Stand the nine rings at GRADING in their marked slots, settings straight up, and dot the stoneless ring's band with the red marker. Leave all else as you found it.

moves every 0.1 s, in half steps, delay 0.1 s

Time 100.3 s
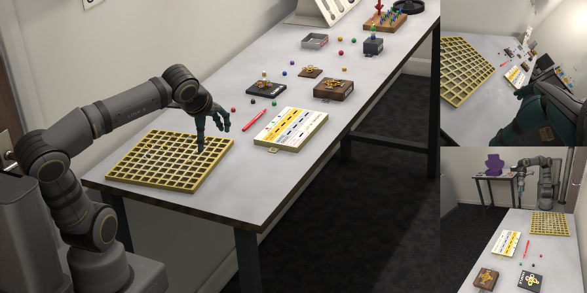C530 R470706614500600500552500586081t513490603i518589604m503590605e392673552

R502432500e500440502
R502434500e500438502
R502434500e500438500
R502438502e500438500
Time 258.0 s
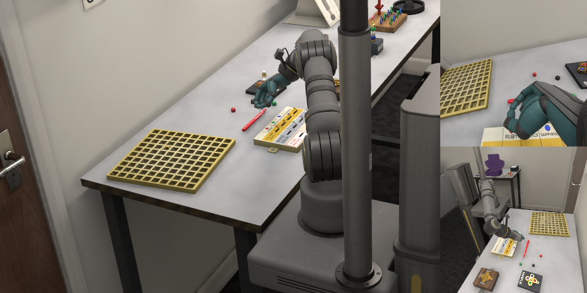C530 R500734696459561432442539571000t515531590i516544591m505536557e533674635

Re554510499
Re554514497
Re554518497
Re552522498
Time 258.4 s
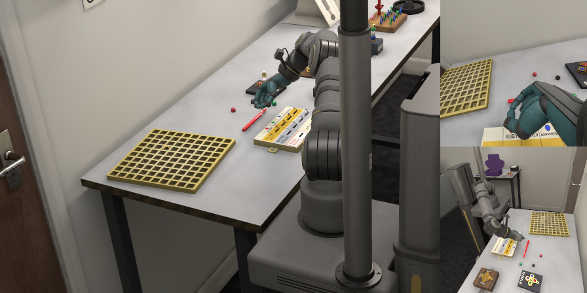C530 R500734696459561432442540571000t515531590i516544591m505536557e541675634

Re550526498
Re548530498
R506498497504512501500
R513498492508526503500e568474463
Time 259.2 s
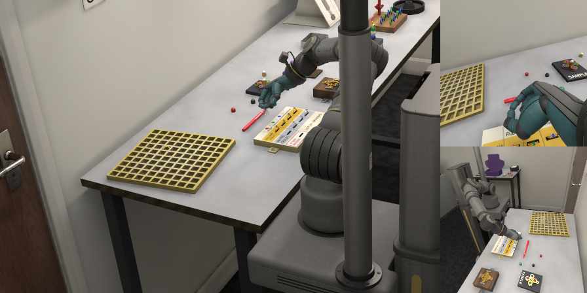C530 R502734694446564445456534583000t515531590i516544591m505536557e559674628

R525504477517554504500e545444426
R525504477517554504500e539452427
R525504477515554504500e536460431
R523502477515552504500e534468433
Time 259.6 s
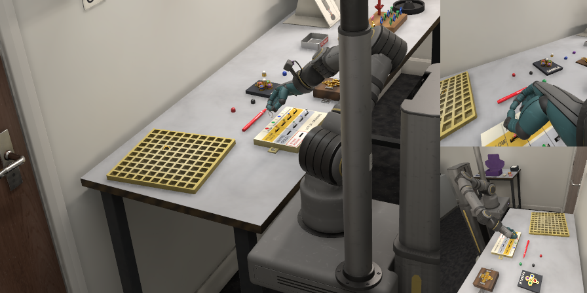C530 R506734692432566468480525595000t515531590i516544591m505536557e567664617

R523502477515552504500
R521502477517552504500
R521504477516554502500
R521504477516554502500
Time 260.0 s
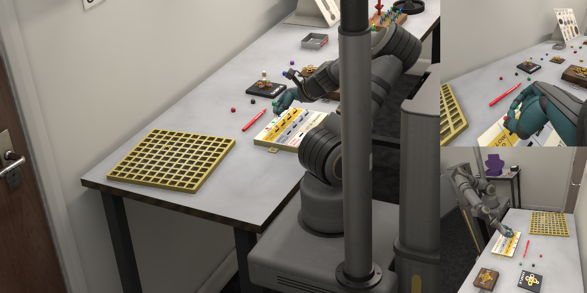C530 R509735689425566493506517598000t515531590i516544591m505536557e572660607

R522504479517554504500
R522504479517552504500
R522504479517552504500
R519504477517554504500
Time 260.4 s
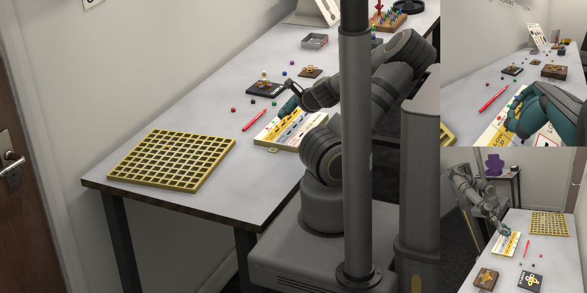C530 R513735687426564522535508593000t515531590i516544591m505536557e579662599

R519508477517554504500
R518514480517554504500
R516522482517550504500
R512530484515546504500
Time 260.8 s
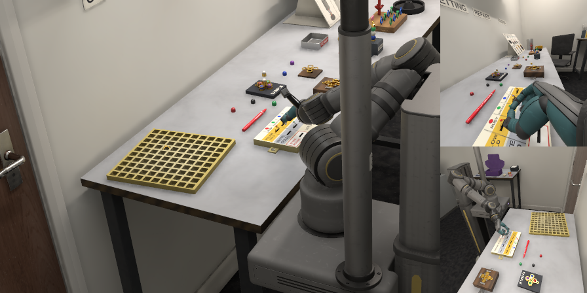C530 R516736684433560544557503582000t515531590i516544591m505536557e582666598

R509528489510534503500
hold
R502510498504510500500
hold
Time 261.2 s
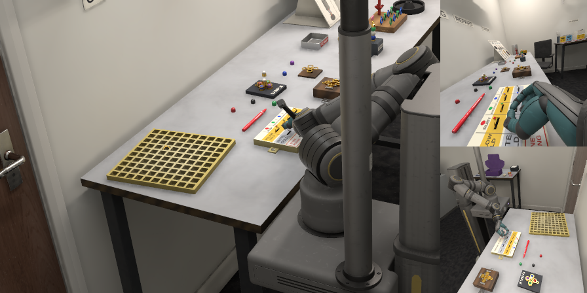C530 R518740683441556558570500571000t515531590i516544591m505536557e584672603

R498500500
hold
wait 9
R498502500
R498506500
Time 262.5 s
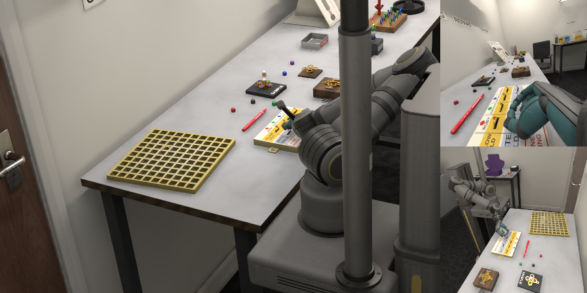C530 R518740683442556559571499571000t515531590i516544591m505536557e584673604

R498508500
R498510500
R498510500
R498512500
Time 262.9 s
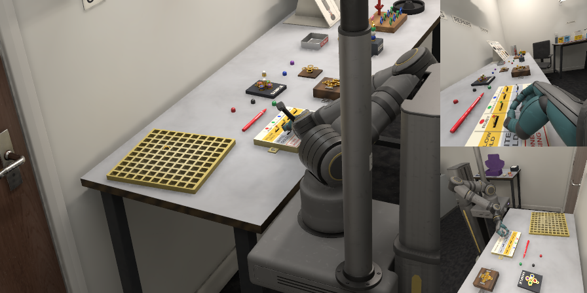C530 R517741683442556559571499571000t515531590i516544591m505536557e584674605

R498512502
R498512502
hold
hold
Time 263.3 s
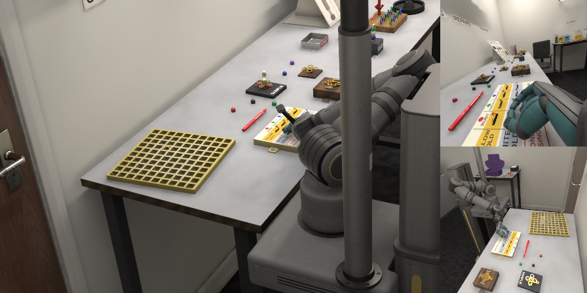C530 R517743683442556559571499571000t515531590i516544591m505536557e584675606

hold
hold
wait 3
Rt500501499i500499500
Rt501500500i500499500
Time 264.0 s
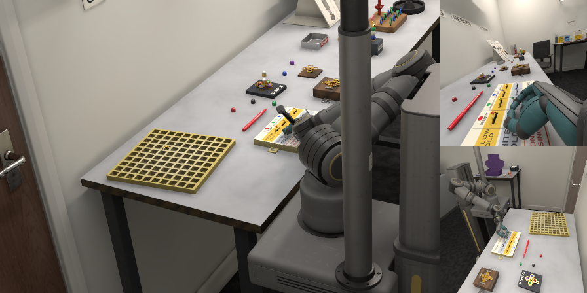C530 R517744683442556559571499571000t515531590i516544591m505536557e584676606

Rt500499500i500501500
Rt500498500i500502500
Rt500497500i500503500
Rt500496500i499507500m500500502
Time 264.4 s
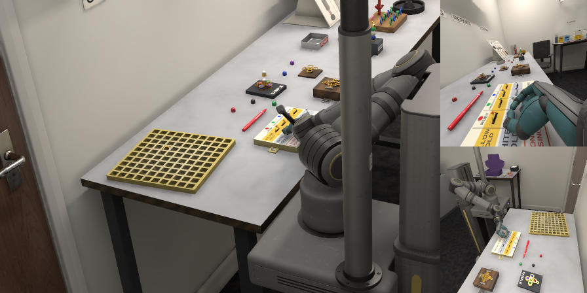C530 R517744683442556559571499571000t515530590i516545592m505536557e584676606

Rt500498500
Rm500500504
hold
hold
Rm500500502
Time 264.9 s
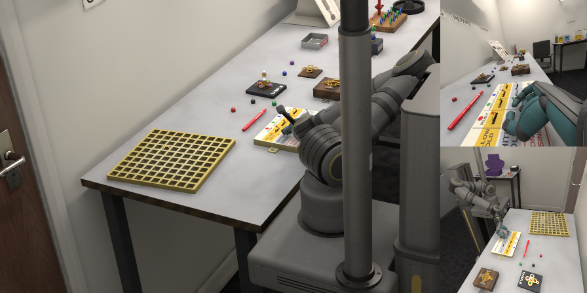C530 R517744683442556559571499571005t515527590i515552592m505536561e584676606

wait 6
R505488495498496498500
R509474493496490499500
R504458498491478495500
R495448505485470492500
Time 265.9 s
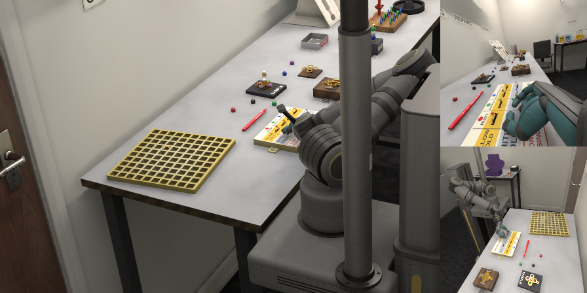C530 R518742683441556558570499572005t515527590i515552592m505536562e584674604

R486446514478470483500
R480446515471476473500e392368471
R476450515468486466500e346358479
R473454513465496460500e306364478
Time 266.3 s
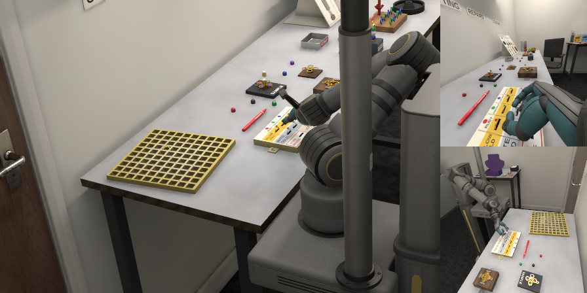C530 R517735683438565544559502581005t515527590i515552592m505536562e577659598

R473456513469502460500
R474452517473506459500
R474448517475508459500
R476452515473506461500
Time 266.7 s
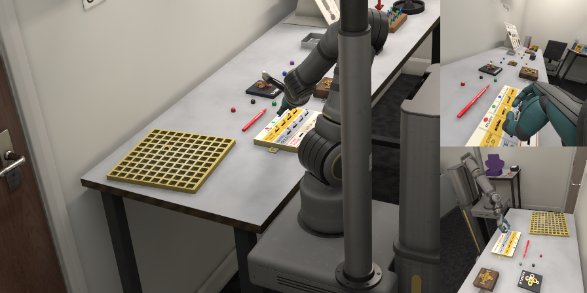C530 R514729685456585529559503581005t515527590i515552592m505536562e545640594

R481468506476504471500
hold
hold
hold
